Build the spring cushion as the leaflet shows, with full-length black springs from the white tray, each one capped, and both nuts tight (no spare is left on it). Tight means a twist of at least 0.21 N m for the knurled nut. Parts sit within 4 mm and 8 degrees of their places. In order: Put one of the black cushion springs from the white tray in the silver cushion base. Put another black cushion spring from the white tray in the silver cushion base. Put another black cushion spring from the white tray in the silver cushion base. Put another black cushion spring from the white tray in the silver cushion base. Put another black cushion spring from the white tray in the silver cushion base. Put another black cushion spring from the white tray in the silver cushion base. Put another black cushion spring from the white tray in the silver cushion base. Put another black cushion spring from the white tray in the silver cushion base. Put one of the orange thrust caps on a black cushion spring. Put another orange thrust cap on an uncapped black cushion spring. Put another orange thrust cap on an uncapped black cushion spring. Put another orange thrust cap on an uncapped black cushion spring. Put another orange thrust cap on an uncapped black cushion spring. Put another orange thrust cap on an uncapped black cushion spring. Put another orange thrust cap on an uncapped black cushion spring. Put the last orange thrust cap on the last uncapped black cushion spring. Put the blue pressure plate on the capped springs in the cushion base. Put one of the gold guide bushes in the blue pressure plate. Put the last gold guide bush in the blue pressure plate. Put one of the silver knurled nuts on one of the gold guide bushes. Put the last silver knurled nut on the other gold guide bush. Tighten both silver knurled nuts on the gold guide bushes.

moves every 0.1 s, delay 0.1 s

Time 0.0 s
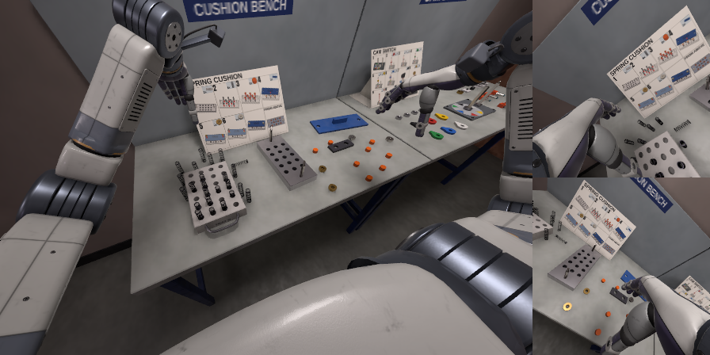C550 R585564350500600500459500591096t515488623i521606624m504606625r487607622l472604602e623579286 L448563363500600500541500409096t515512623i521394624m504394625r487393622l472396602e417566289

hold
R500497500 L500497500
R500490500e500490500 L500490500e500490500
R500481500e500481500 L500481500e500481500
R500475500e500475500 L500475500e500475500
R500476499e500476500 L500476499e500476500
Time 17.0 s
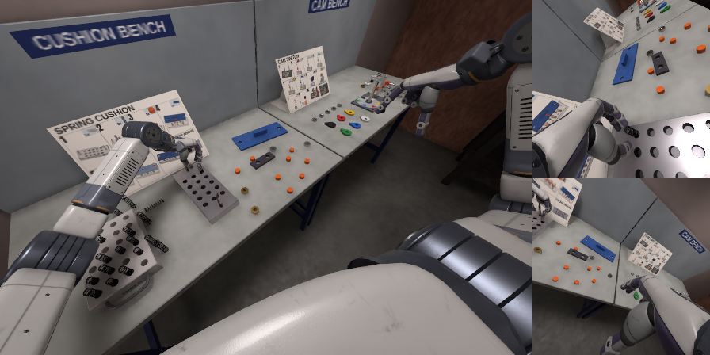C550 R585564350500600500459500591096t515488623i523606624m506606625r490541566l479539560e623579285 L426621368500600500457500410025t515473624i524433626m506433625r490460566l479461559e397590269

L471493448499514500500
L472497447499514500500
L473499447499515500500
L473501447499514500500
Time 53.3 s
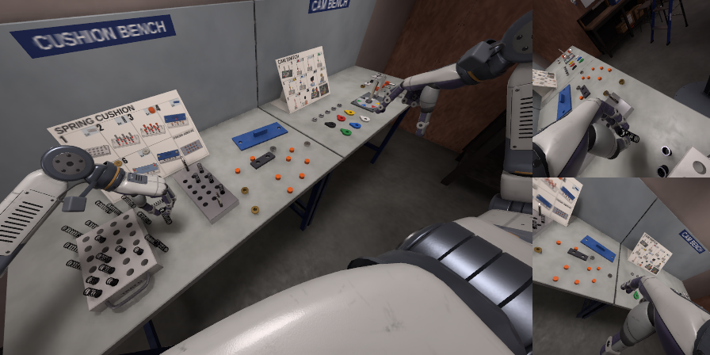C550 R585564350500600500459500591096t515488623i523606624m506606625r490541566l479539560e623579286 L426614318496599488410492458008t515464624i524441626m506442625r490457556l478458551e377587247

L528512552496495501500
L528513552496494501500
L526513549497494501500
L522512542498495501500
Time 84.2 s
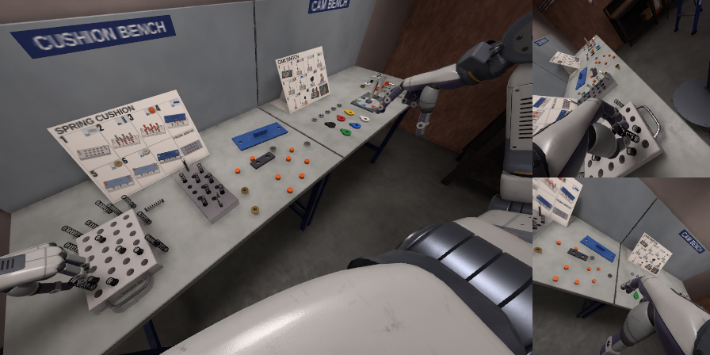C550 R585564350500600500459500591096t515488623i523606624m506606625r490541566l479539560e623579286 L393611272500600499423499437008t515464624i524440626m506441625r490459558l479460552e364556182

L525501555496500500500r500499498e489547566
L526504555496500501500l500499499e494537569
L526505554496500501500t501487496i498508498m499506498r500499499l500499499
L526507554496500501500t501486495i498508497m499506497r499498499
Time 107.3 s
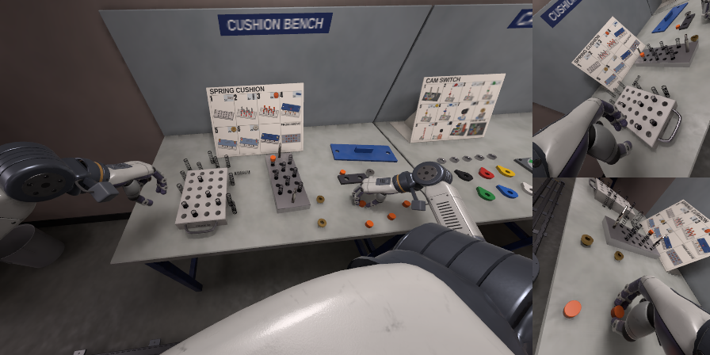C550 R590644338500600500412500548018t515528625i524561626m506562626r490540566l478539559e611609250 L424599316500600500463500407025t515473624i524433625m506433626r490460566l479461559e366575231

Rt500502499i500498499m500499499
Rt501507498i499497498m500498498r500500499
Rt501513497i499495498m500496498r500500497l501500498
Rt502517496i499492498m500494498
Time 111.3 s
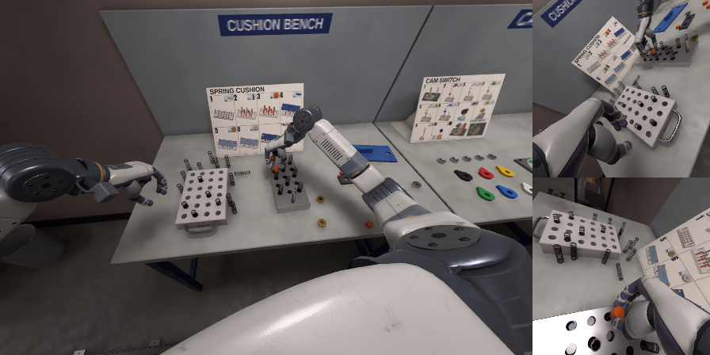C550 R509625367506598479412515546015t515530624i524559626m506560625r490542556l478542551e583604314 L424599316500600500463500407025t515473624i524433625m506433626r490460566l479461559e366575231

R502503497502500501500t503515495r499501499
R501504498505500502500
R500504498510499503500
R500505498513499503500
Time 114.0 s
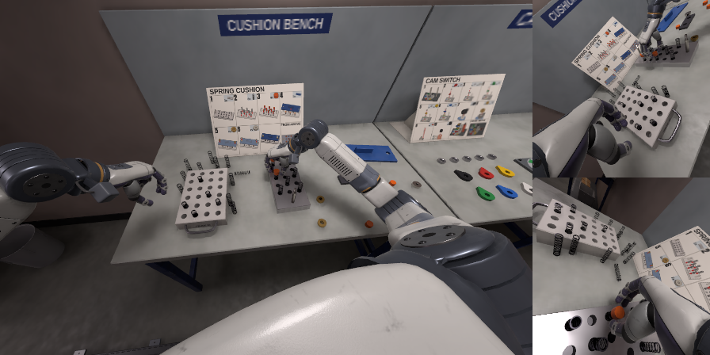C550 R509628366500600499412500547030t516524624i523570626m506570626r490540563l479539559e590607307 L424599316500600500463500407025t515473624i524433625m506433626r490460566l479461559e366575231

R500499500r500500502
Rr500500502
Rr500500502
R503491500
R508474500
R522467498501499500500
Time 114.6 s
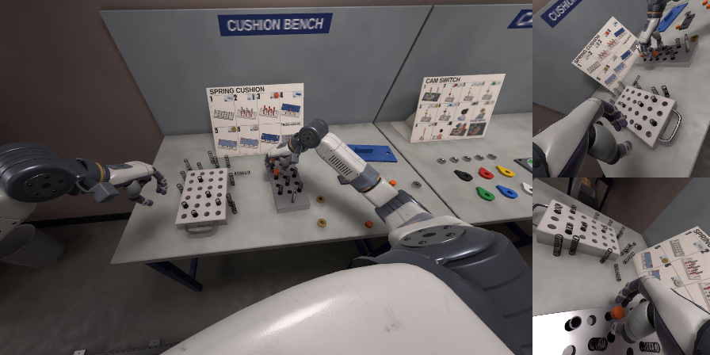C550 R510626366500600499412500547030t516524624i523570626m506570626r490540566l478539559e591606307 L424599316500600500463500407025t515473624i524433625m506433626r490460566l479461559e366575231

R540473496e530483490
R556488493500498500500e541483476
R564498493e545482468
R565505493499497500500e542482464
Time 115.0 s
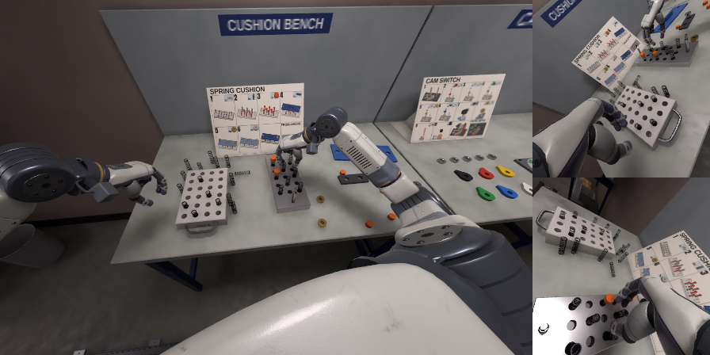C550 R525618364500600500411500545030t516524624i523570626m506570626r490540566l478539559e604599301 L424599316500600500463500407025t515473624i524433625m506433626r490460566l479461559e366575231

R564508493e536485462
R563510494500498500500e528491462
R563511494500498500500e520498464
R564512494
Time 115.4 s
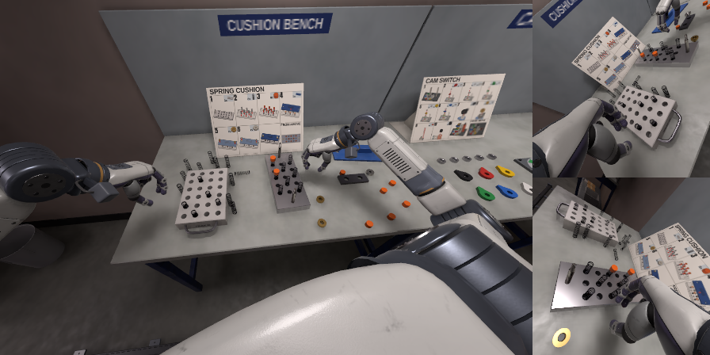C550 R549621361499600500410499543030t516524624i523570626m506570626r490540566l478539559e615595286 L424599316500600500463501407025t515473624i524433625m506433626r490460566l479461559e366575231

R563512493499498499500
R563513493499498499500
R563513493500497499500
R563514493
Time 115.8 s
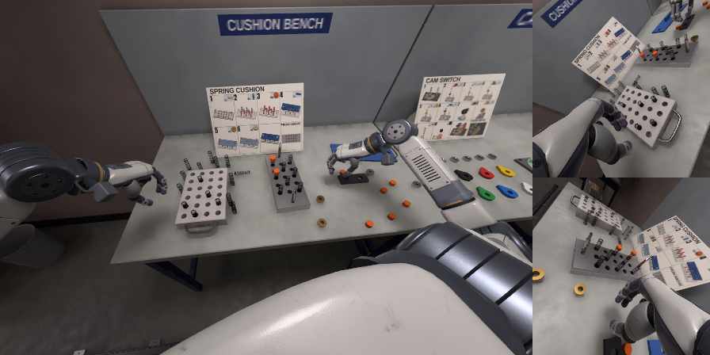C550 R573625359499600500409499540030t516524624i523570626m506570626r490540566l478539559e618597275 L424599316500600500463501407025t515473624i524433625m506433626r490460566l479461559e366575231

R563515493500498500500
R562515494499498499500
R563516494499498499500
R558516494499498499500
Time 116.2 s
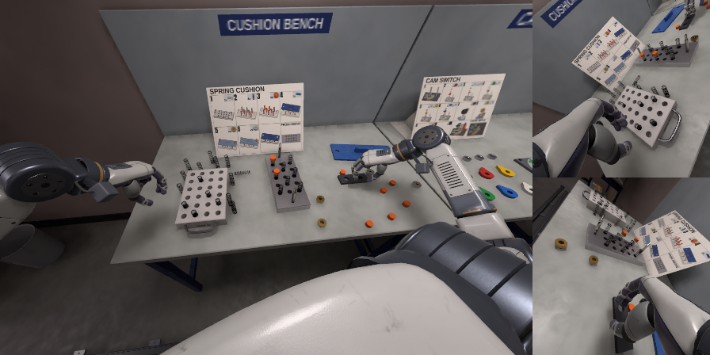C550 R597630356499600500407499538030t516524624i523570626m506570626r490540566l478539559e619597271 L424599316500600500463500407025t515473624i524433625m506433626r490460566l479461559e366575231

R552515495
R541514496500498499500
R527514498
R513511499
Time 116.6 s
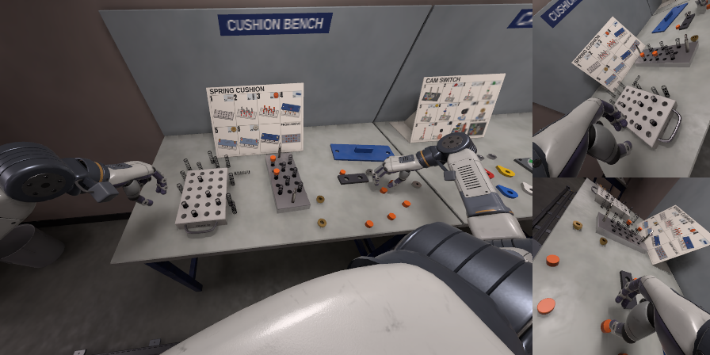C550 R615636354499600500407499536030t516524624i523570626m506570626r490540566l478539559e620596272 L424599316500600500463500407025t515473624i524433625m506433626r490460566l479461559e366575231

R505506500
hold
hold
hold
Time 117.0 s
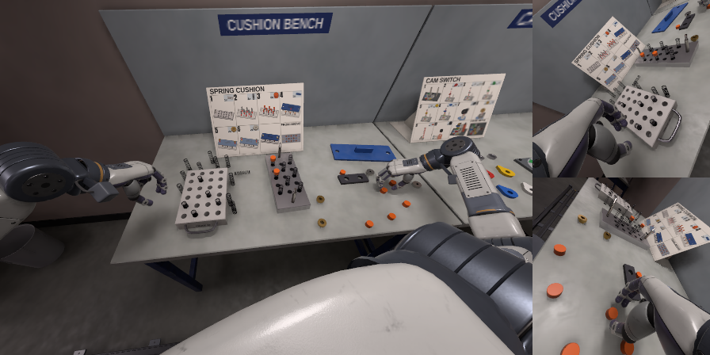C550 R618638354500600500406500535030t516524624i523570626m506570626r490540566l478539559e620596272 L424599316500600500463500407025t515473624i524433625m506433626r490460566l479461559e366575231

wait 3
R500505499
R500510499
R500513499
R500511500t499505500i500494500m500494500
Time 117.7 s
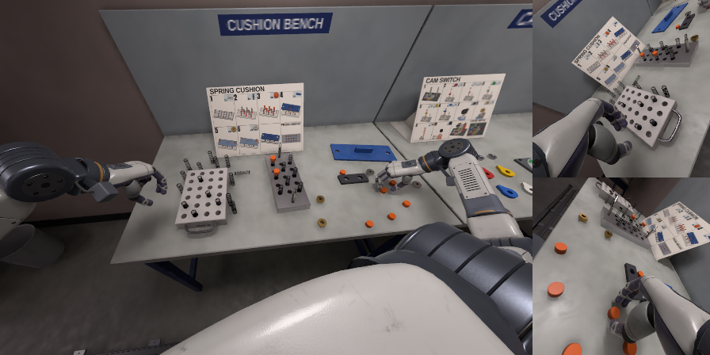C550 R618641354500600500406500535030t516524624i523570626m506570626r490540566l478539559e619597272 L424599316500600500463500407025t515473624i524433625m506433626r490460566l479461559e366575231

R500509500
R500507500t500505500i500493500m500494500
Rt500505500i500493500m500494500
Ri500493500m500494500
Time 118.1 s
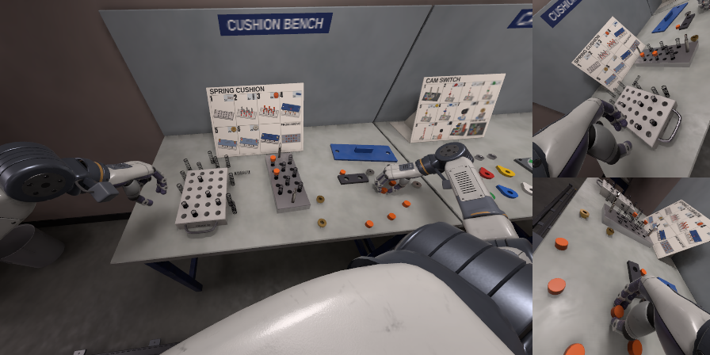C550 R618644354500600500406500535018t515529625i524563626m506563626r490540566l478539559e619598272 L424599316500600500463500407025t515473624i524433625m506433626r490460566l479461559e366575231

Rt500501499i500497499m500499499
Rt501507498i499497498m500498498r500500499l501500499
Rt502514496i499495497m500496497r500500497l501500497
Rt502516495i499493497m500494497
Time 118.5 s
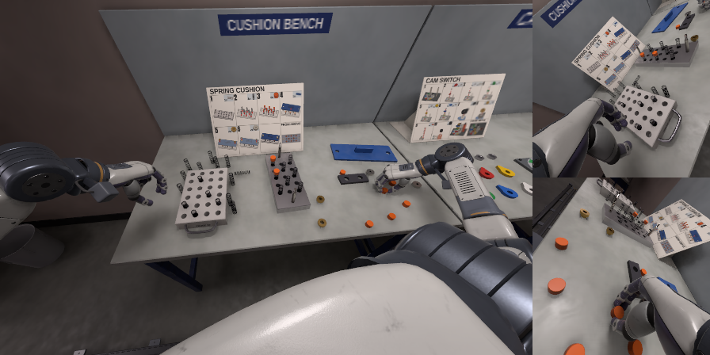C550 R618644354500600500406500535016t515530624i524561625m506561625r490540565l479539558e619598272 L424599316500600500463500407025t515473624i524433625m506433626r490460566l479461559e366575231

Rr500500497l501500497
R497491500t501514496i498492498m499494498r500500497l501500498
R492476502500499500500i498492498l500500498
R480466505499497500500r500500497l500500498e506488504
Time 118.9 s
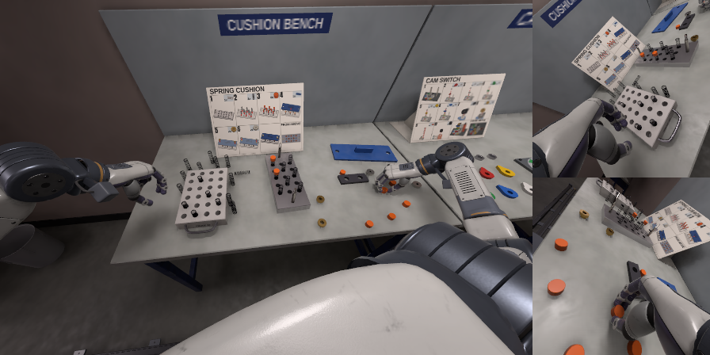C550 R617640354500600500406500535015t515531624i524562626m506561625r490540561l479539555e619597271 L424599316500600500463500407025t515473624i524433625m506433626r490460566l479461559e366575231

R464467509498495499500
R450473512497493499500r500501497l500501498
R443479514497492499500
R441483515497492499500
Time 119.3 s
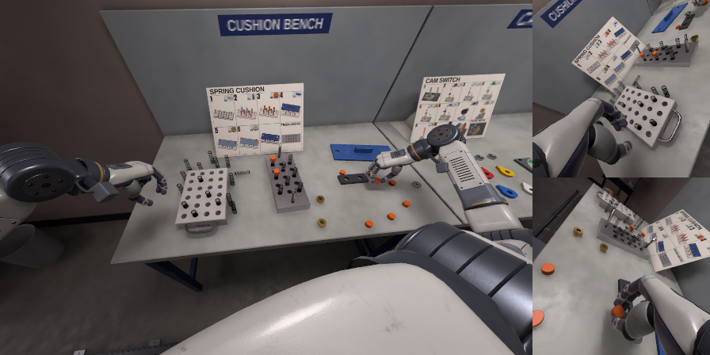C550 R601630358502600497404503528015t515531624i524561626m506561625r490541558l479540553e620593277 L424599316500600500463500407025t515473624i524433625m506433626r490460566l479461559e366575231

R440486515497491499500r500501498l500501498
R441489514497491498500
R440490514497491498500
R440491514497492499500t500513496i499491497r499502499l500501500
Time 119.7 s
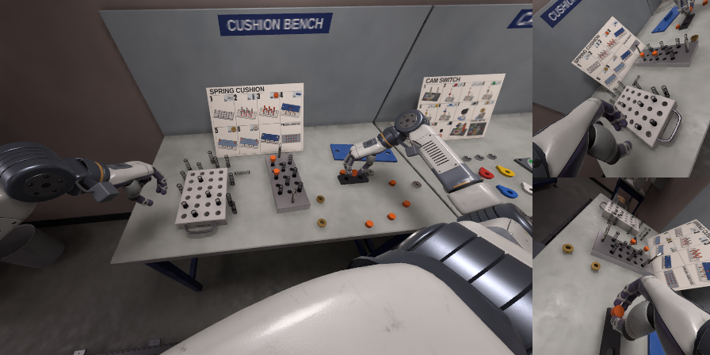C550 R578625363506600493401507516015t515531624i524561626m506561625r490541556l478541551e618587289 L424599316500600500463500407025t515473624i524433625m506433626r490460566l479461559e366575231

R440492515497492499500
R440494516497492499500
R439495516497491498500
R439495515498491498500
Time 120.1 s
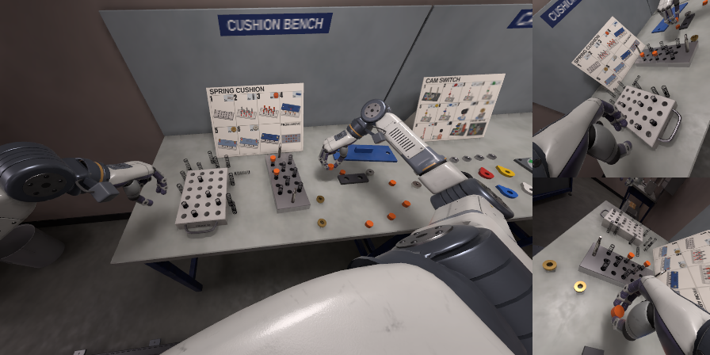C550 R556622369509599489401509505015t514531624i524561625m506561625r490543556l478542551e608589304 L424599316500600500463500407025t515473624i524433625m506433626r490460566l479461559e366575231

R438496515498491498500
R439497514498491498500
R439499514498491498500
R443500513498492497500
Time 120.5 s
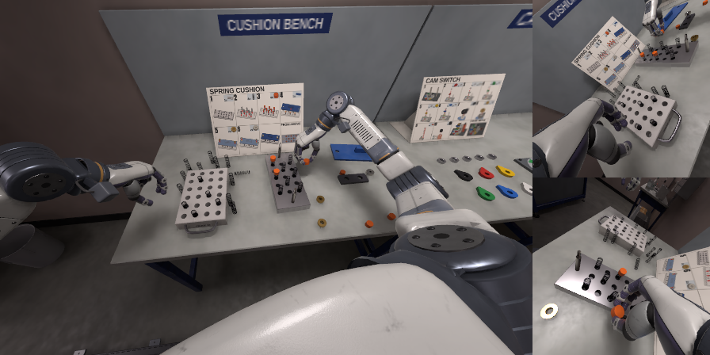C550 R533621374513598488401512492015t514531624i524561625m506561625r490543556l478542551e589593318 L424599316500600500463500407025t515473624i524433625m506433626r490460566l479461559e366575231

R449502512498493498500
R459504510499495498500
R473507507500496499500
R485506504
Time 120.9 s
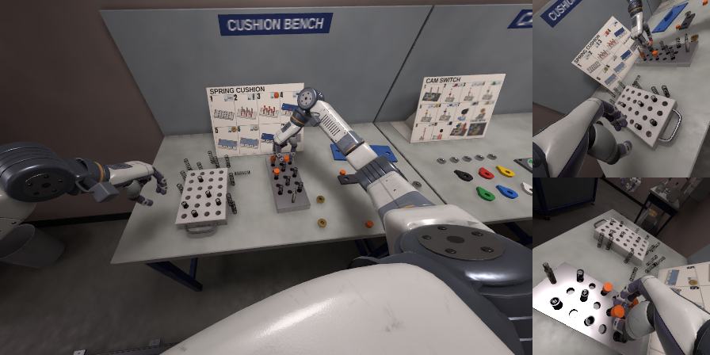C550 R517623378517598487402515484015t514531624i524561625m506561625r490543556l478542551e574593326 L424599316500600500463500407025t515473624i524433625m506433626r490460566l479461559e366575231

R494504501500499500500
R498501500
hold
hold
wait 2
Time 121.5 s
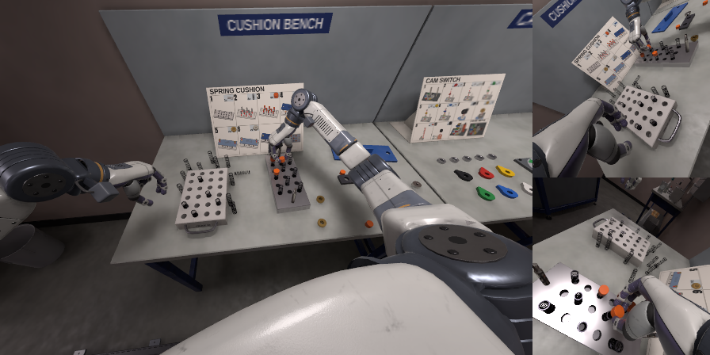C550 R515624378517598487403515484015t514531624i524561625m506561625r490543556l478542551e572593327 L424599316500600500463500407025t515473624i524433625m506433626r490460566l479461559e366575231

hold
R500501500t502513496i498491497
R500503500
R501504499
R503504498
R504503497
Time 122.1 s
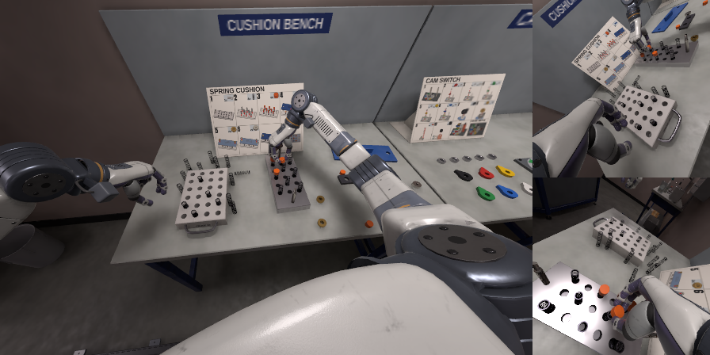C550 R515625378517598487403515483015t515531624i524561625m506561625r490543556l478542551e573594326 L424599316500600500463500407025t515473624i524433625m506433626r490460566l479461559e366575231

R504503497
R504503497
R504503497
R503503498501500502500
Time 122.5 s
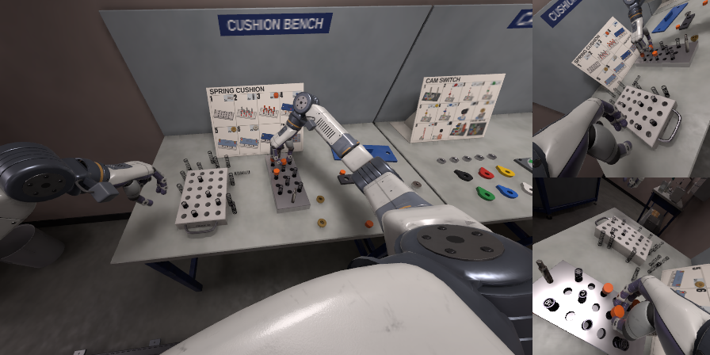C550 R517626377517598487403515483015t515531624i524561625m506561625r490543556l478542551e574595325 L424599316500600500463500407025t515473624i524433625m506433626r490460566l479461559e366575231

R502503499504500505500
R501504499507499509500
R502505499508499511500
R502505499507499510500
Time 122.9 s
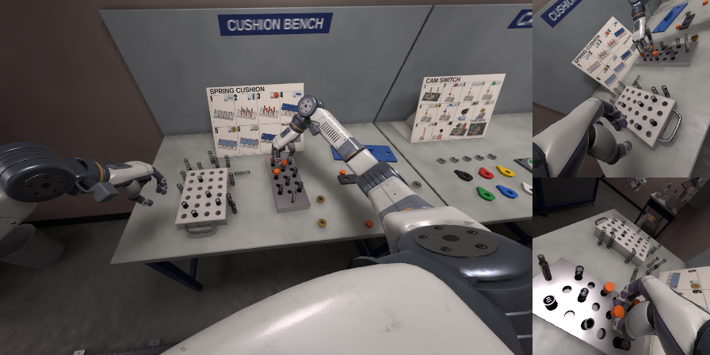C550 R517627377508599494402507483015t515531624i524561625m506561625r490543556l478542551e579597322 L424599316500600500463500407025t515473624i524433625m506433626r490460566l479461559e366575231

R502505499506500508500
R501504499504500505500
R500502499502500503500
hold
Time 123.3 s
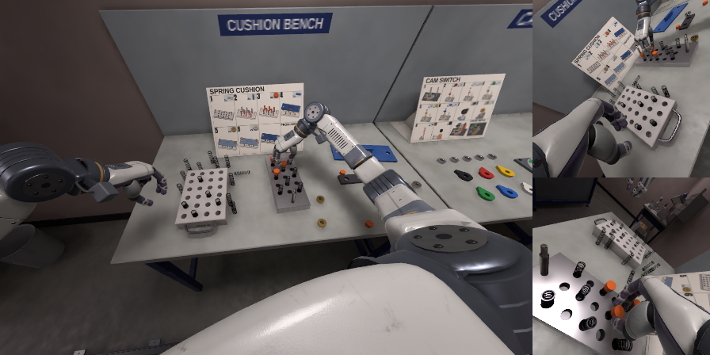C550 R517629377500600500401500484015t515531624i524561625m506561625r490543556l478542551e582600318 L424599316500600500463500407025t515473624i524433625m506433626r490460566l479461559e366575231

hold
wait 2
R500500500t501507499i499495499m500497499
Rt500501500i500500501m500499500
Rt500498500i500502500m500502500
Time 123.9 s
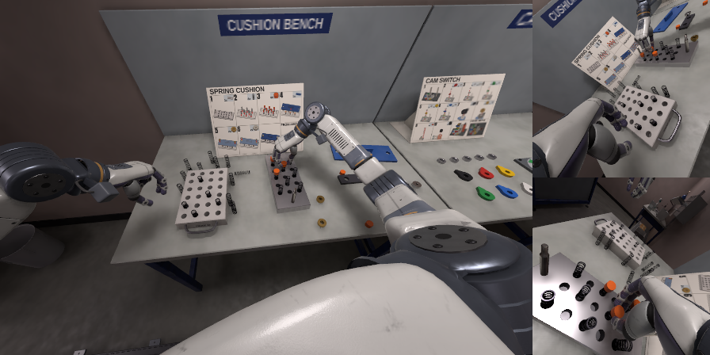C550 R517628377500600500401500483016t515530624i524561626m506561625r490543556l478542551e582600318 L424599316500600500463500407025t515473624i524433625m506433626r490460566l479461559e366575231

R500500500t500496500i500504500m500504500
Rt500494500i500508499m500508500r500499502l500499501
Rr501497503l501498505
Rt500498500r500498506l500499503
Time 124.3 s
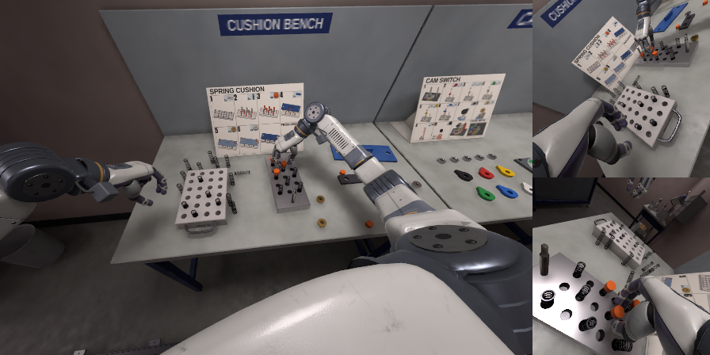C550 R517628377500600500401500483029t515524624i524568625m506568625r490541558l478541553e582600318 L424599316500600500463500407025t515473624i524433625m506433626r490460566l479461559e366575231

R500498500i499501500r500499504l501499505
R504484498500501500500m501500500l501499504
R510469495500504500500r500500502
R526467487500510500500r500500502l500499502
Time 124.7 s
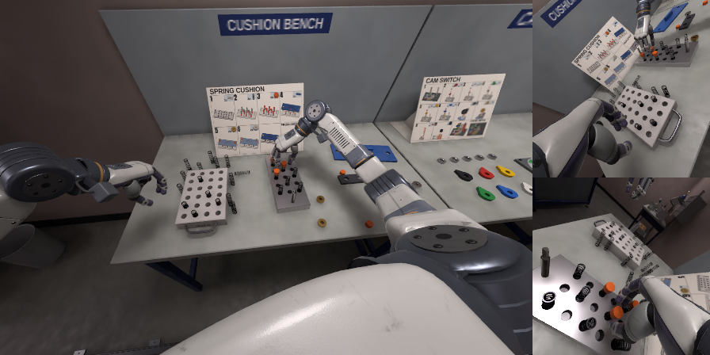C550 R519623376500600500401500485030t515524624i523569625m506569625r490540562l479539558e584598318 L424599316500600500463500407025t515473624i524433625m506433626r490460566l479461559e366575231

R542479478500517500500r500500502
R553494471500521500500r500500502l500500501
R556501469500522500500r500500502
R553505470500521500500r500500502e552489446
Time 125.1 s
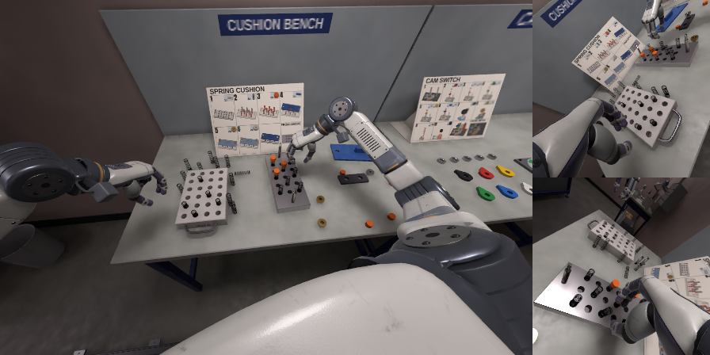C550 R536618367500600501400500510030t515524624i523569625m507569625r490540565l478539559e605594304 L424599316500600500463500407025t515473624i524433625m506433626r490460566l479461559e366575231

R548506473499519500500e533506446
R548509473499519500500e518521443
R551512472499521500500e512525439
R556514470499522500500e508523435
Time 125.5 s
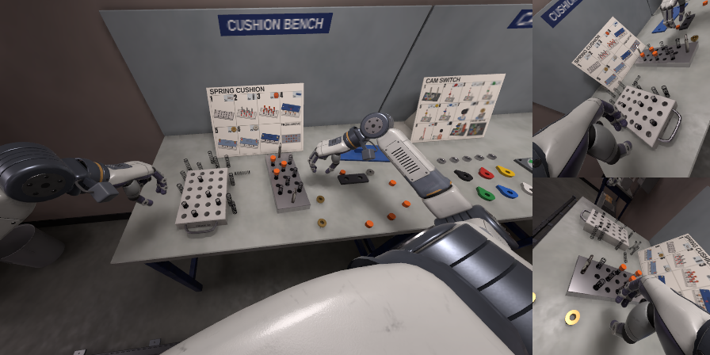C550 R555621356499600501406499535030t515524624i523569625m507569625r490540566l478539559e615599282 L424599316500600500463501407025t515473624i524433625m506433626r490460566l479461559e366575231

R557514469499522499500e502522436
R556513469499522499500e497520438
R556514469499522499500
R556515470499522499500
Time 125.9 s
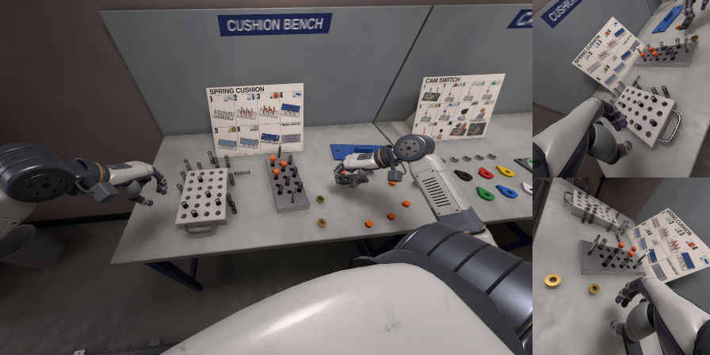C550 R576625345499600501420499560030t515524624i523569625m507569625r490540566l478539559e614606258 L424599316500600500463500407025t515473624i524433625m506433626r490460566l479461559e366575231

R555516470499522499500
R556517469499522500500
R555517469500522500500
R551517472500520500500
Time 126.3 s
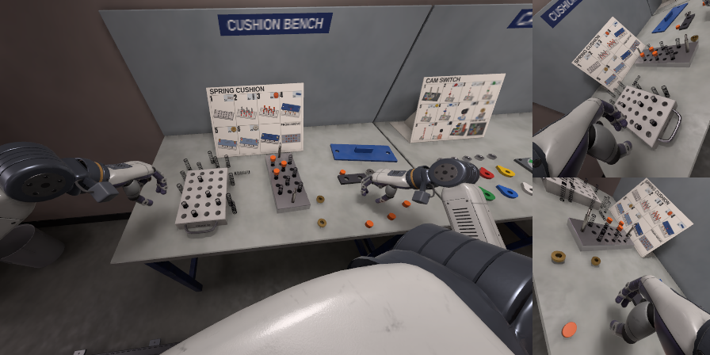C550 R596631333499600501441499581030t515524624i523569625m507569625r490540566l478539559e609610239 L424599316500600500463500407025t515473624i524433625m506433626r490460566l479461559e366575231

R546516475499519499500
R535515481499514499500
R523514488499509499500
R511512494500504500500
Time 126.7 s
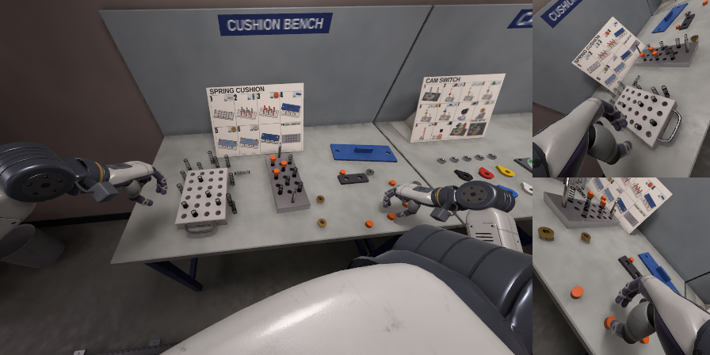C550 R611637325500600500458500591030t515524624i523569625m507569625r490540566l478539559e604612230 L424599316500600500463500407025t515473624i524433625m506433626r490460566l479461559e366575231

R504506498500502500500
hold
hold
hold
hold
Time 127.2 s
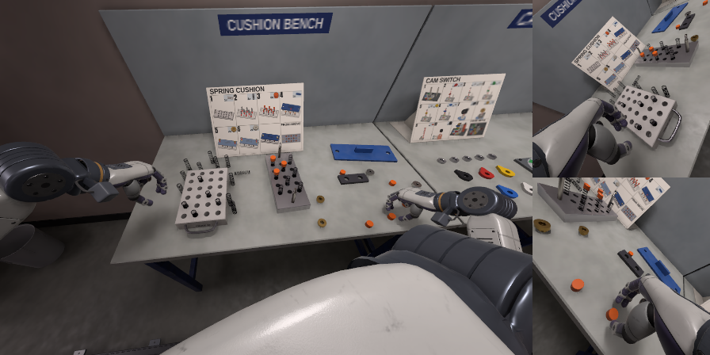C550 R612638325500600500459500591030t515524624i523569625m507569625r490540566l478539559e603612229 L424599316500600500463500407025t515473624i524433625m506433626r490460566l479461559e366575231

hold
R500505500
R500510499
R500512499
R500511499t500505500i500495500m500495500
R500509500
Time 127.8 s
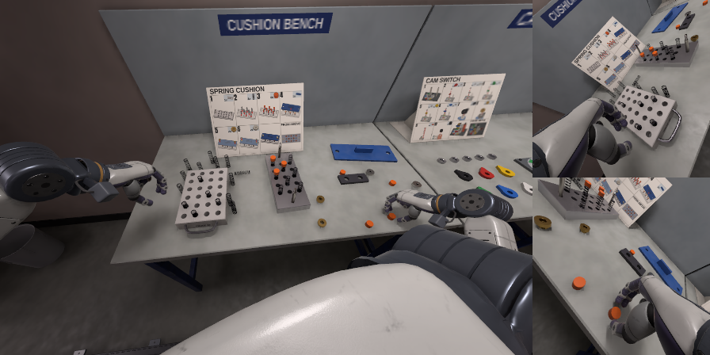C550 R612641324500600500459500591030t515524624i523569625m507569625r490540566l478539559e602613228 L424599316500600500463500407025t515473624i524433625m506433626r490460566l479461559e366575231

R500507500t500505500i500495500m500494500
Rt500504500i500495500m500494500
R500502500t500504500i500495500m500494500
Rt500499500i500495500m500499500
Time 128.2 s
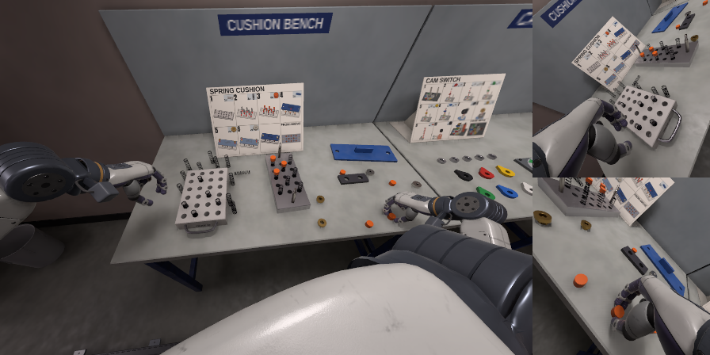C550 R612644324500600500459500591018t515529625i523563626m507562626r490540566l478539559e601613228 L424599316500600500463500407025t515473624i524433625m506433626r490460566l479461559e366575231

Rt500503499i500499500m500498499
Rt501509498i500497499m499496498r500500498l501500499
Rt501515496i499496498m499494497r500500497l501500497
Rt501511497m499495498
